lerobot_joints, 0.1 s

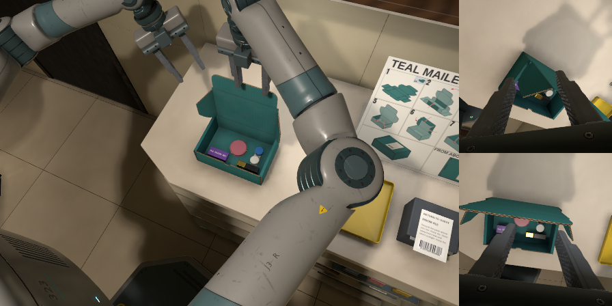R joints 86 9 -73 77 80 -103 53, 678 12 300, 5 1 -100, 23 -97 0, 60. L joints 72 45 -63 98 86 -86 107, 656 211 247, 12 -33 -94, 82 -50 28, 60. Torso joints 831. Base. Camera 282 -290 934, 31 33 -89, 61 -79 -9
{"right_j1.pos": 86.1, "right_j2.pos": 9.2, "right_j3.pos": -72.8, "right_j4.pos": 77.1, "right_j5.pos": 79.6, "right_j6.pos": -103.2, "right_j7.pos": 52.6, "right_grip.pos": 47, "left_j1.pos": 71.6, "left_j2.pos": 44.8, "left_j3.pos": -62.7, "left_j4.pos": 98.5, "left_j5.pos": 86.0, "left_j6.pos": -86.4, "left_j7.pos": 106.9, "left_grip.pos": 47, "t1.pos": 831.3, "forward.pos": 0.0, "left.pos": 0.0, "turn_left.pos": 0.0}

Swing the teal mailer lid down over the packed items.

{"right_j1.pos": 86.1, "right_j2.pos": 9.1, "right_j3.pos": -72.8, "right_j4.pos": 77.0, "right_j5.pos": 79.6, "right_j6.pos": -103.1, "right_j7.pos": 52.6, "right_grip.pos": 47, "left_j1.pos": 71.6, "left_j2.pos": 44.9, "left_j3.pos": -62.7, "left_j4.pos": 98.4, "left_j5.pos": 86.0, "left_j6.pos": -86.4, "left_j7.pos": 106.7, "left_grip.pos": 47, "t1.pos": 831.3, "forward.pos": 0.0, "left.pos": 0.0, "turn_left.pos": 0.0}
